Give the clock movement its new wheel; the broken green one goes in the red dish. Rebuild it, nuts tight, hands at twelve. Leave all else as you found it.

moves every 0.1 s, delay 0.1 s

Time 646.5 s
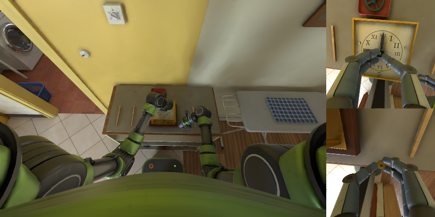C563 R545723325500600499598500518010t500486645i512512647m488512647e559654243 L505695351490595528599511499004t500511645i512490647m488489648e455653259 E500563

hold
hold
hold
hold
hold
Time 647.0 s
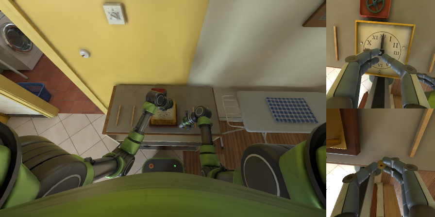C563 R545723324500600499598500518010t500486645i512512647m488512647e559654243 L505693351490595528599511499003t500511645i512490647m488490647e455653260 E500563

hold
L499499499
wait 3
L499501499497496498500
L499504499494492497500
L499507499494492497500
L499509499496494498500
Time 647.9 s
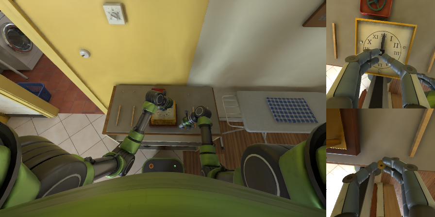C563 R545723324500600499598500518010t500486645i512512647m488512647e559654243 L504694351490597523600509505003t500511645i512490647m488490647e455653261 E500563

L499511499
L499512499
L500509499
Ri500496499 L500505499
hold
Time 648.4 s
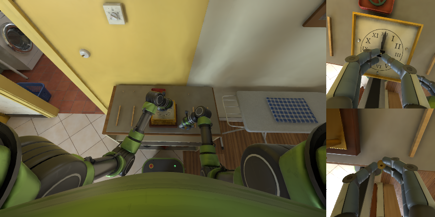C563 R545723324500600499598500518010t500486645i512512647m488512647e559654243 L504698351491597521599508507003t500510645i512490647m488490647e455653261 E500563

Lt500501501
hold
Lt500502501
hold
L499502499500497500500
L500502499500496500500
L499501499500501500500t500502501
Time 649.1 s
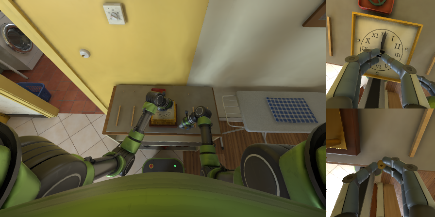C563 R545723325500600499598500518010t500486645i512513647m488512647e559654243 L505698351491597521599508509003t500510645i512490646m488490647e455653261 E500563

L499501499500506500500
L498501498500503500500t500502501
L499501498500497500500
L499501498500499500500
L500501498499504500500t500501500
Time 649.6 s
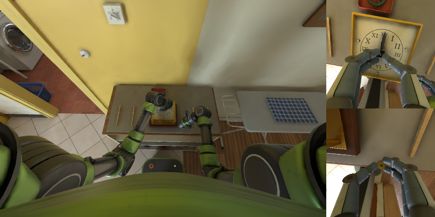C563 R545723325500600499598500518010t500486645i512513647m488512647e559654243 L504698351491597522599508508004t500512646i512490646m488490647e455653260 E500563

L500501498499504500500i500500501
L499501499500500500500
L499501499500498500500
Lt500499500
hold
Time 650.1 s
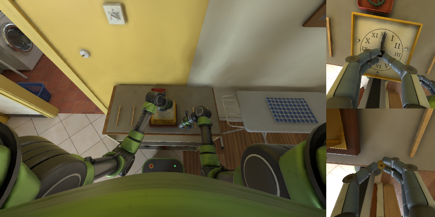C563 R545723325500600499598500518010t500486645i512513647m488512647e559654243 L505697351491597522599507507005t500513646i512491647m488490647e455653261 E500563

Lt500498499i500499500
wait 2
L500501499500497500500
L500501500500496500500t500499500
L499501500500500500500i500499501
L498501499500506500500
